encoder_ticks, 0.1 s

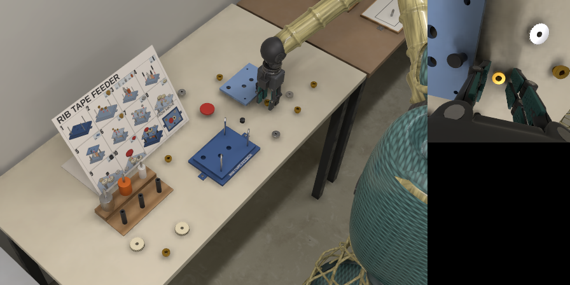R joints 131 56 34 123 -81 -62 -24, 606 -319 28, 0 0 -100, -97 22 0, 40. Torso joints 569. Base. Camera 154 985 1486, 28 -56 -78, -89 -46 0
3543,2684,2435,3443,1130,1342,1777,40,569,0,0,2048

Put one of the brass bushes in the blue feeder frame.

3545,2682,2433,3445,1126,1341,1788,10,569,0,0,2048
